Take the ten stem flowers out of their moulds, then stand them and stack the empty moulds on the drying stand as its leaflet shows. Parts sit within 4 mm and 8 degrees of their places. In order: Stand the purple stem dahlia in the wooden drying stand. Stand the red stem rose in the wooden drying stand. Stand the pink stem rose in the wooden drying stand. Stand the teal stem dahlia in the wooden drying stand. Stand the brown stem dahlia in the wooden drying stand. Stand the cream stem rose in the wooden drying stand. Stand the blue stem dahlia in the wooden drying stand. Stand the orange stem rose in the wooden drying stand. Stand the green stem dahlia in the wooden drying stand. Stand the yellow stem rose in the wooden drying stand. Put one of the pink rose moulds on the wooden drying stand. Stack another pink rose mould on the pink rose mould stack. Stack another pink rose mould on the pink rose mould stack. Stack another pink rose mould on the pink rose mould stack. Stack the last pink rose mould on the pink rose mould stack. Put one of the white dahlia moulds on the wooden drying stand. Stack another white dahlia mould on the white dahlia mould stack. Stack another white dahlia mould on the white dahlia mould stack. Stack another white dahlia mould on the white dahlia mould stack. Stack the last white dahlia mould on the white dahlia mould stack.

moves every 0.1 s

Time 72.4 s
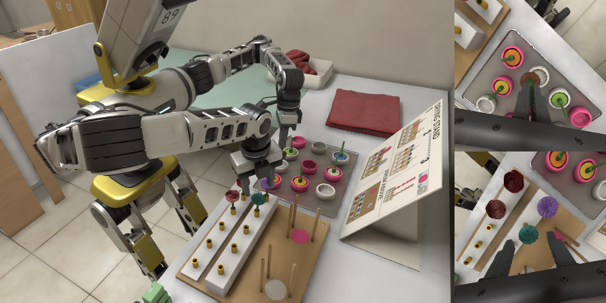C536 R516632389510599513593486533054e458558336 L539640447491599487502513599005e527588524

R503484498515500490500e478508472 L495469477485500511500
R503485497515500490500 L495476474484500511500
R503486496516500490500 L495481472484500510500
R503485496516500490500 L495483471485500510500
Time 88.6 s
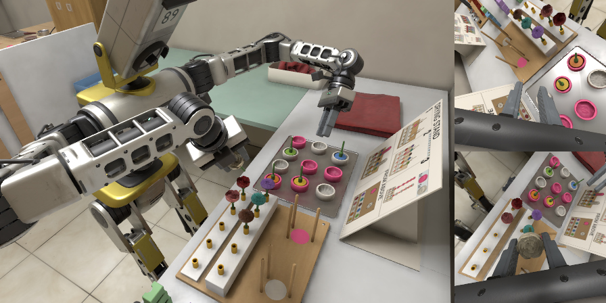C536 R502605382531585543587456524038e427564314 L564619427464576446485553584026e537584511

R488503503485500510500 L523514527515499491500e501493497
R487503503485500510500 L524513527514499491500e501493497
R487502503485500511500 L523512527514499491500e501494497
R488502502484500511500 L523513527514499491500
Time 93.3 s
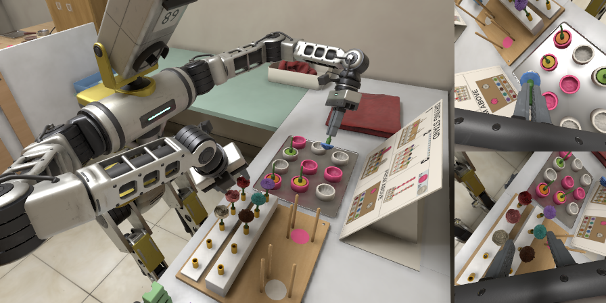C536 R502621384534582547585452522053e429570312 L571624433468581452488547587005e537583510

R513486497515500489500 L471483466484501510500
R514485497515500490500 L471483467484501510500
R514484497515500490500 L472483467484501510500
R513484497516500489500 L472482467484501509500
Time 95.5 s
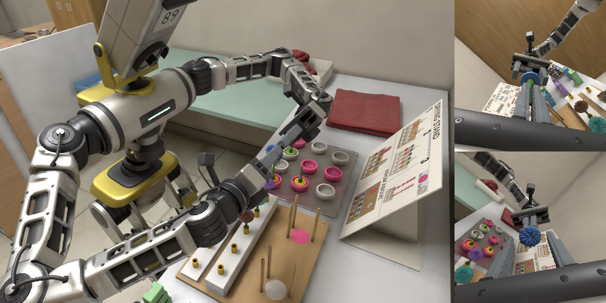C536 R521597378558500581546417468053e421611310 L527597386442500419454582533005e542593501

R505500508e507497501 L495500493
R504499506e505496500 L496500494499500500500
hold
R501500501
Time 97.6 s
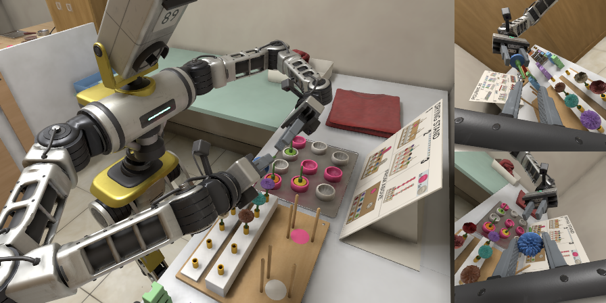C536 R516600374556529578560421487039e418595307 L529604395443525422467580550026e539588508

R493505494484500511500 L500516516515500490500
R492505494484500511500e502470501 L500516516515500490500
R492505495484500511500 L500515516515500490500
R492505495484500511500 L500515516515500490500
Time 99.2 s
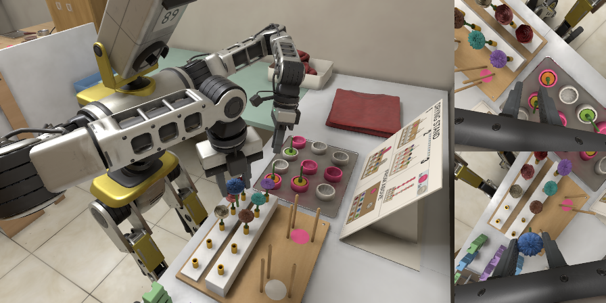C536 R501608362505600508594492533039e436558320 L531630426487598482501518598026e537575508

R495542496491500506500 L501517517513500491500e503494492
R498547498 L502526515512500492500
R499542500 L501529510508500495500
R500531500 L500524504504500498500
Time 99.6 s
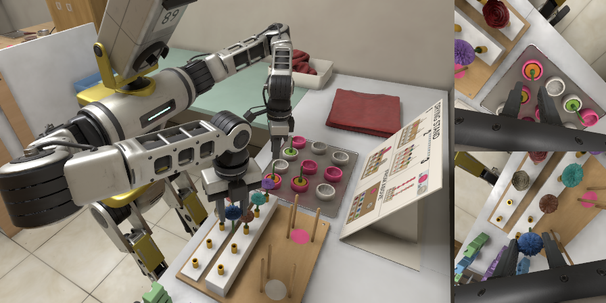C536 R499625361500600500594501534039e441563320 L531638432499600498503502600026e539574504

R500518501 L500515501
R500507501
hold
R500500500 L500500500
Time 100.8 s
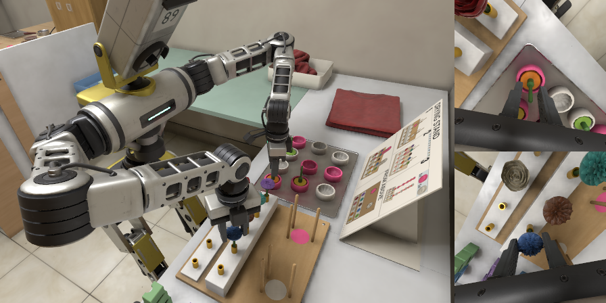C536 R499644361500600500594500534039e444570319 L531657433499600500503500600026e541580501

hold
L500501500
hold
R500502500500500500515 L500500500500500500480
hold
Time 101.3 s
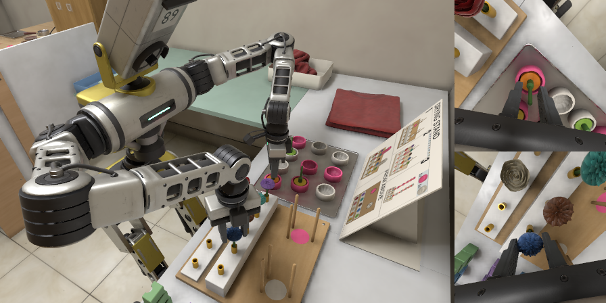C536 R499644361500600500594500534047e444570319 L531657433499600500503500600018e541580501

hold
hold
R500494500 L500494500
R500485500 L500485499500500500497e498492502
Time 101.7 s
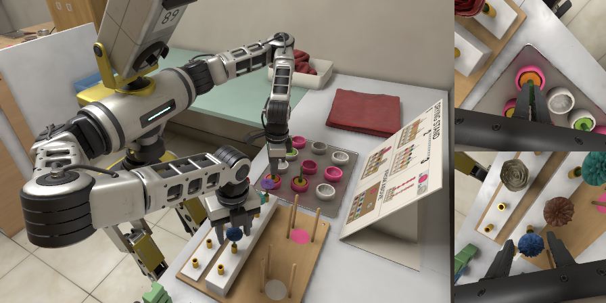C536 R499644361500600500594500534054e444570319 L532656433499600500503500600005e541580501

R501478501503500498500 L499475497497500502500e494489509
R503475503508500494500 L498465494492500505500
R505476505512500492500 L498460490489500508506
R506479506515500491500 L498461487486500509500
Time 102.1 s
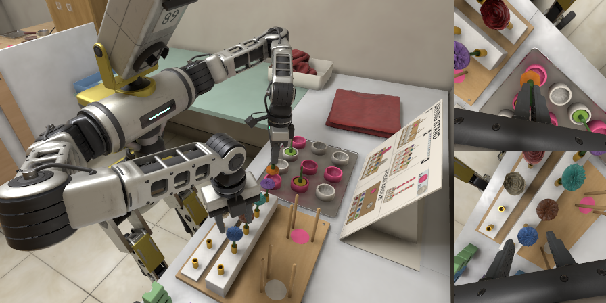C536 R500635362506600508594492533054e438569316 L531644431494599492502508600005e538577507

R508483506515500490500 L498467485485500510500
R509484507515500489500 L498473482485500511500
R509485508516500490500 L499478480485500511500
R509486508515500490500e484510492 L499482479485500510500
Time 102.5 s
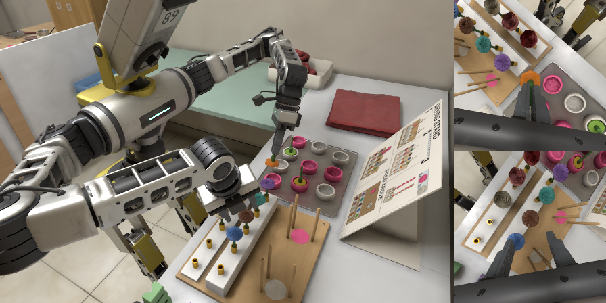C536 R504627365522593530591470529054e429574311 L530630424478593470499530595005e535579512

R509486508515500490500 L498484479484500510500
R509485508515500489500 L498484479484500510500
R509486507515500489500 L498484479485500510500
R510485507516500490500 L499483479485500511500
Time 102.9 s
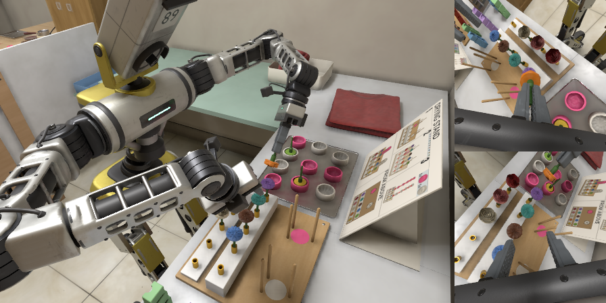C536 R508620369536579549584449520054e423580309 L529623414464579450493551586005e535581512

R510485507516500490500 L499483480485500511500
R509485507515500490500 L499483480484500510500
R508484507515500490500 L499483480484500510500e503503496
R509484507515500489500 L499482481485500510500
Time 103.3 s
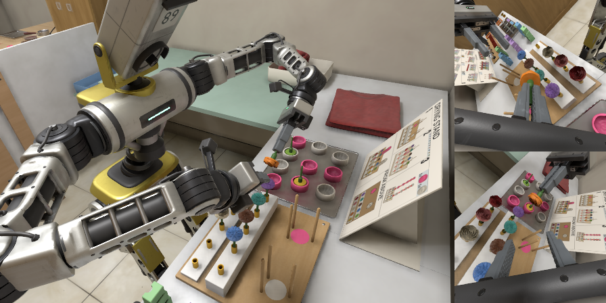C536 R513612372548556567573432504054e419588307 L528614404451556433481569570005e536583511

R509484506515500489500 L499482481485500510500
R508484506515500490500 L499482481485500510500
R508484506516500490500 L499481481485500511500
R508483506516500490500 L500481481484499511500
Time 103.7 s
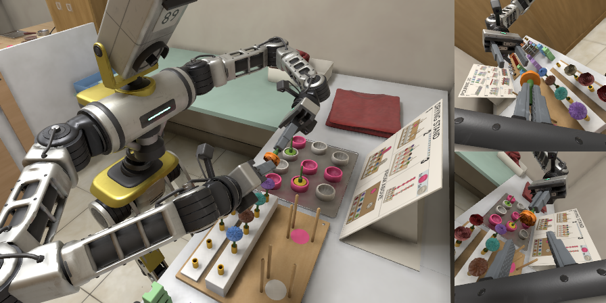C536 R516605375556530577561421487054e418598307 L527606396444531423469578554005e539587508

R508484505515500490500 L500482482485500510500
R507485505514500490500e504524505 L500483483486500509500
R505487504511500492500e504519505 L500486486488500508500
R504491503508500494500e503515504 L500490491491500506500
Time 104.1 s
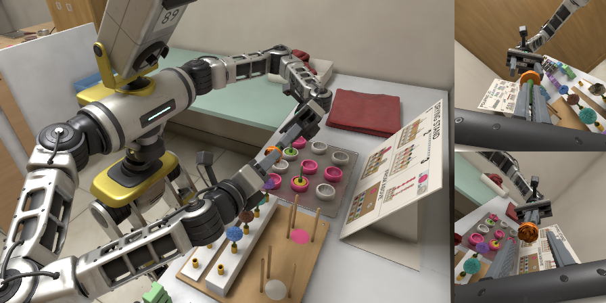C536 R519599377558506581549418471054e420608309 L527599388441506419457582537005e541592503

R502495502505500496500 L500494495495500504500
R501498501
R500499500501500500500 L500499499
hold
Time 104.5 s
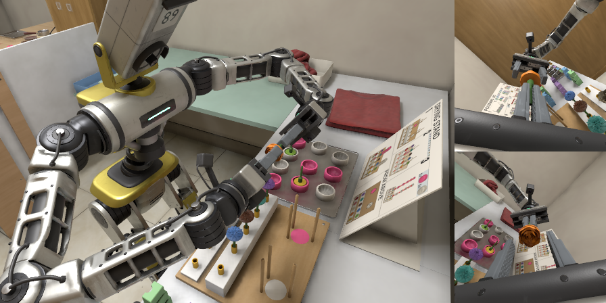C536 R520597377559500581546417467054e421610310 L527597387441500419454582533005e542593501

L500500500
R502500502 L499500498
R504500506 L496500495
R505500508 L495500493
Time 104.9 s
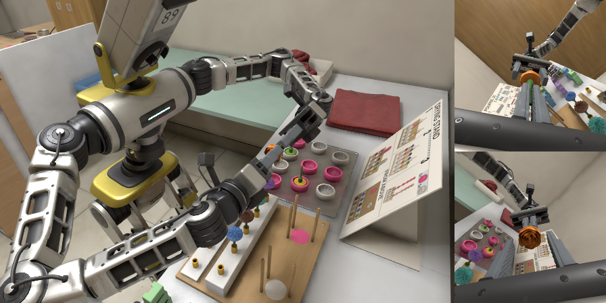C536 R521597378559500581546418467054e422610310 L526597386441500419454582533005e542593501

R505500507 L495500494
R503500505 L497500496
L499500498
R500500500
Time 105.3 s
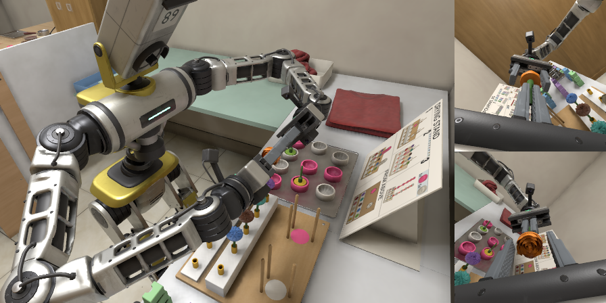C536 R522597380559500581546418467054e424610311 L525597384441500419454582533005e543593499

R500500500500500500481
hold
R500500500
hold
R500500500500500500494 L499500500500500500521
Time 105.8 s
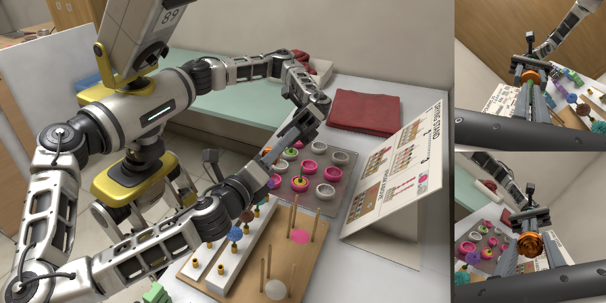C536 R522597380559500581546418467039e424610311 L525597384441500419454582533005e543593499

hold
hold
hold
R499500498 L501500501
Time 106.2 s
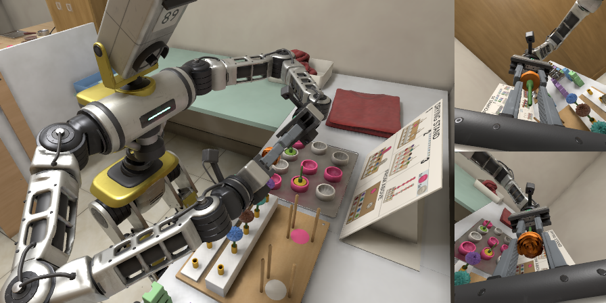C536 R522597380559500581546418467038e424610311 L525597384441500419454582533026e543593499

R495500492 L505500507
R489500486499500501500 L509501514500500499500
R486502488494499504500 L510505520504500497500e493493516
R485504492489500507500 L510509525508500495500e491489519
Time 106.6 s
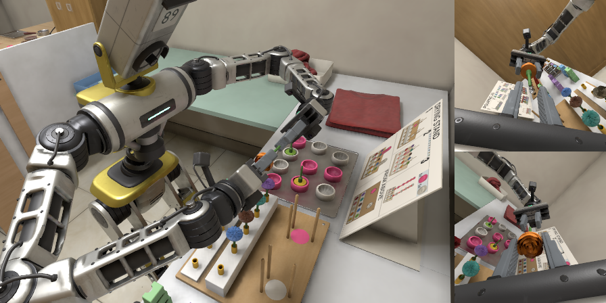C536 R518598376558507581549418472038e419608309 L529598391442505419457582537026e541592503

R486505497486500510500 L509512527511500492500
R486506499484500511500 L507514528513500491500
R486506499484500511500 L506515528514500491500
R486505499484500510500 L506515527514500491500
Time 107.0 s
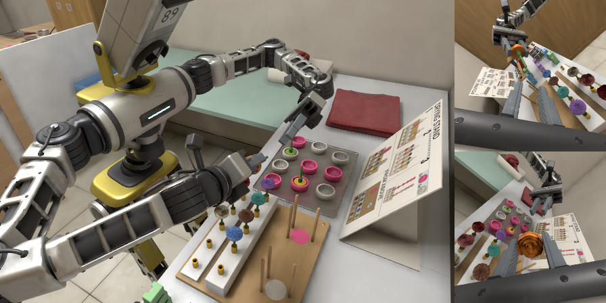C536 R511600375555535576563423490038e415593307 L532605403444529422468579552026e536588512

R486505498484500510500 L506515527514500491500
R486505498485500511500 L507515528514501491500
R486505498485500511500 L507515529514501490500
R486505499485499511500 L507514528514500490500
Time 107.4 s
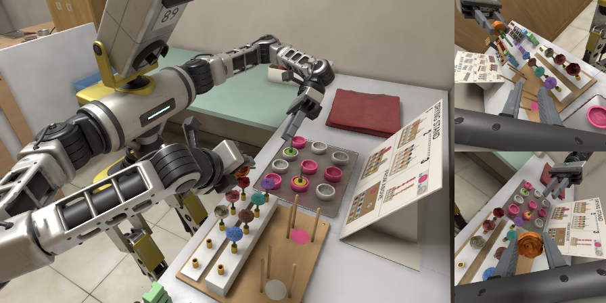C536 R506602374548557566573432505038e415583307 L535611414449549429478572566026e532587518

R485504499484499511500e505476504 L507514528514500491500
R485504498484500510500e506475506 L508514529514500491500
R485504497485500510500e506478506 L507513529514500491500
R485504497485500511500 L507513529513500491500
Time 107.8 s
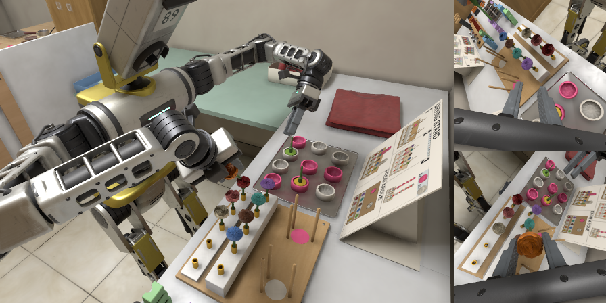C536 R498604373535580548585451521038e417573309 L539617428459572444489557581026e528587522

R485504497484500511500 L507514529514501491500
R485503498484500511500 L508513530514501491500
R484503497485500511500 L508513530514500490500
R484502496485500510500 L508513530514500490500
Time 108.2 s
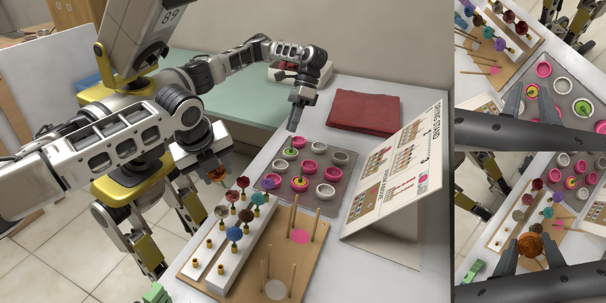C536 R491606372520594527591472530038e423564313 L543623441472587460497541591026e525588525

R485502496485499510500 L508513529514500491500
R485504497485499511500 L508512529514500491500
R485513497485500511500e514484513 L508512530514500491500
R486524497486500509500e514489511 L508512531514500491500
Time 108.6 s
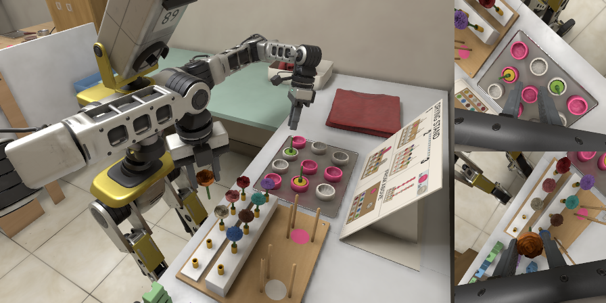C536 R485609371505600508594492534038e429557318 L547628453483596477500524597026e522590528

R491538498491500506500e514503503 L508512530514500491500
R497548499e514515497 L508514529513500491500
R499551500e512519495 L506522524511500493500
R499547500 L504528518509500494500
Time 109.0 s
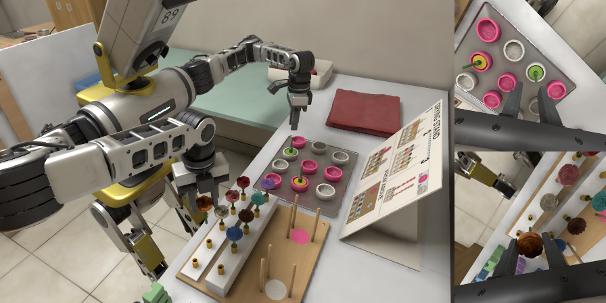C536 R483631370499600500594500534038e435561318 L551637466498600497502503600026e519591531

R500536500 L503526510
R500524500 L501519504502500499500
R500512501 L500510501
hold
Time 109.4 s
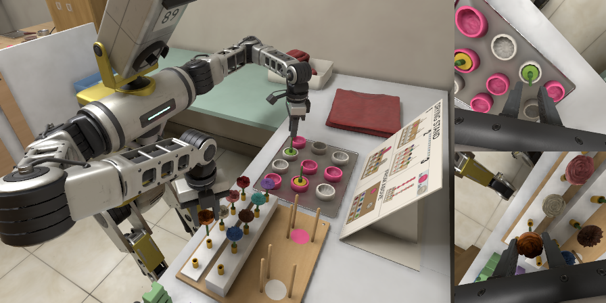C536 R483640370500600500594500534038e438566317 L551644468500600500502500600026e518591532

hold
hold
R500509499 L500507500
R501518499 L501516500
R501521500 L501524500
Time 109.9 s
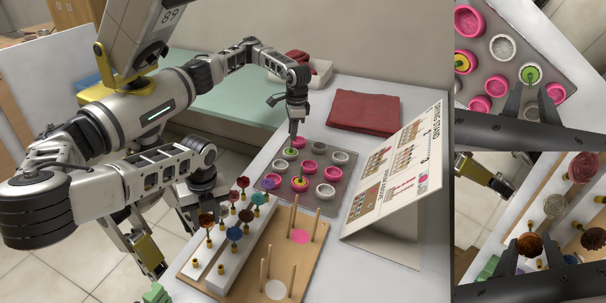C536 R483644370500600500594500534038e439569317 L551647468500600500502500600026e518592532

R500519500 L501527501
R499517500 L500522501
R500513500 L500514500
R500508500 L500507500
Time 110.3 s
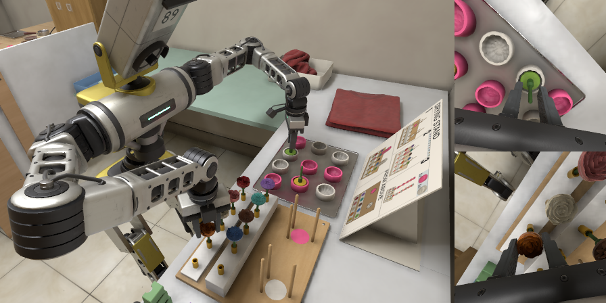C536 R483651370500600500594500534038e441573316 L552657468500600500502500600026e518592531

hold
hold
R500502500500500500515 L500499500500501500480
hold
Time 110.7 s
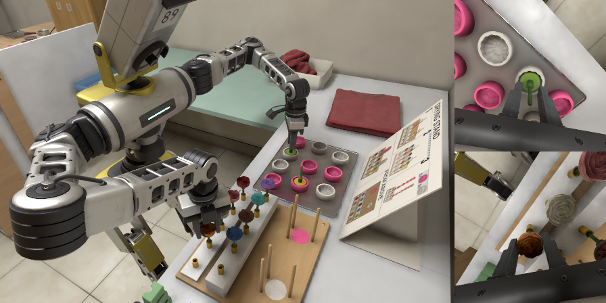C536 R483651370500600500594500534044e441573316 L552657468500600500503500600021e518592531

hold
hold
R500498500 L500499500
R500490500 L500491499499499500497
